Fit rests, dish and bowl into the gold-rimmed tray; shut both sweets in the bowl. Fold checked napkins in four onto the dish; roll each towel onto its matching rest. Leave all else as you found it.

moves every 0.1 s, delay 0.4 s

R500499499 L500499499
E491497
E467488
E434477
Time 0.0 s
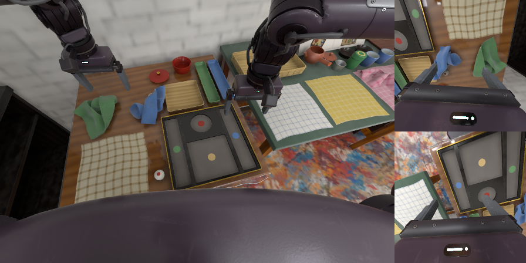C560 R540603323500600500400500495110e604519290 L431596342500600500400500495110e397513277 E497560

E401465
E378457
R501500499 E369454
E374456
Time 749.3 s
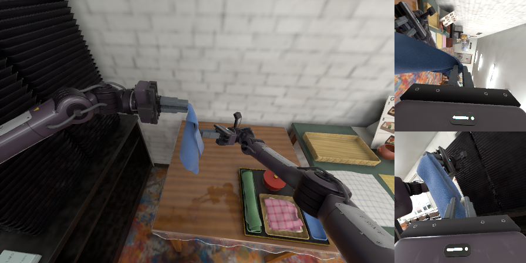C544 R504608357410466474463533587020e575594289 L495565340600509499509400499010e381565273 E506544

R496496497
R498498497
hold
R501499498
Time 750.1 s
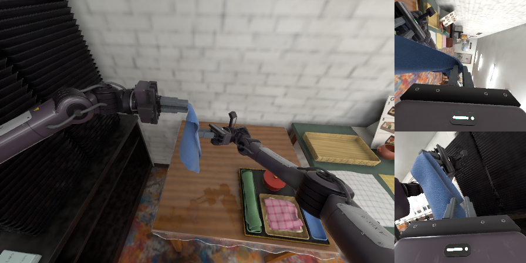C544 R499606356410466474463533587020e576594289 L495565340600509499509400499010e381565273 E506544

hold
hold
hold
R500499498504501501495
R500499499507502502500
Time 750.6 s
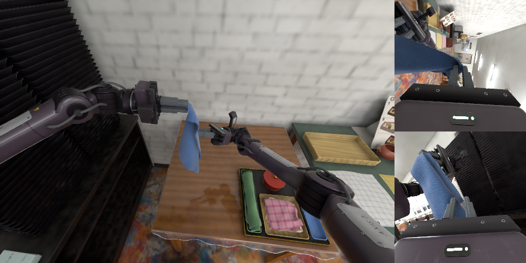C544 R499606356410466474463533587020e576594289 L495565340600509499509400499010e381565273 E506544

R500499499510504503500
R500500499512505504500
R499500499513505504500
R499500500514505504500
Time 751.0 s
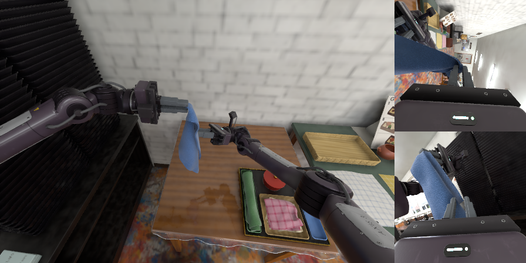C544 R498606356410466474464529588020e576594289 L495565340600509499509400499010e381565273 E506544

R500500500514505504500
R500500499513505504500
R500499498510504503500
R500499498507502502500
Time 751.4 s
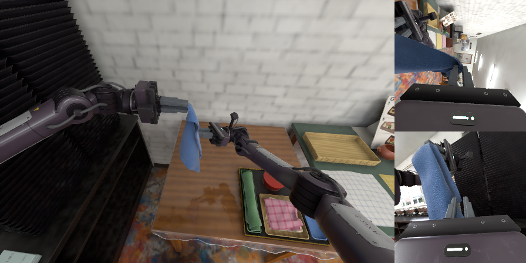C544 R498606356410466474469510595015e573594290 L495565340600509499509400499010e381565273 E506544

hold
hold
R501499498500501500500
hold
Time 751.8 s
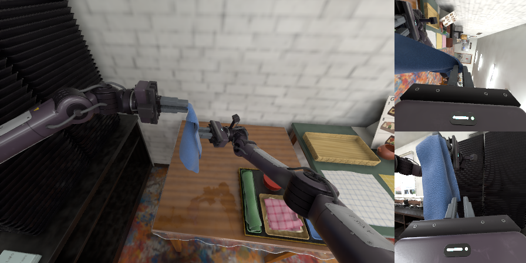C544 R497607357410466474475492597015e570595290 L495565340600509499509400499010e381565273 E506544

R501499497500500500500
R501498497
hold
hold
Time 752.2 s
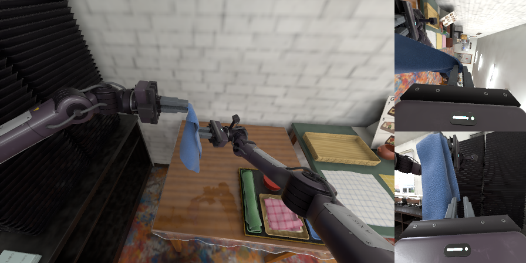C544 R497607357410466474476490597015e569595290 L495565340600509499509400499010e381565273 E506544

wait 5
L500499498500502500500
L499499499500504500500
L498500500500506501500
L497500500500507501500
L496499500500507500500
